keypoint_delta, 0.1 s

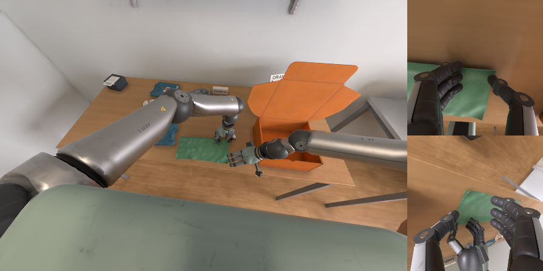R 165 650 275, -46 86 20, -84 -36 -40, 54, tips 0 -37 145, 23 35 147, 0 35 147, -23 35 147. L 124 725 427, -1 100 0, 99 1 -12, 43, tips 0 31 145, 23 -29 146, 0 -29 146, -23 -29 147. Base. Head 7 57. Camera 1573, 0 84 54, 100 0 0

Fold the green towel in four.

R500500500504502502496499498t500500500i500500500m500500500r500500500 L500507500t500500500i500500500m500500500r500500500 B500500500 E500500
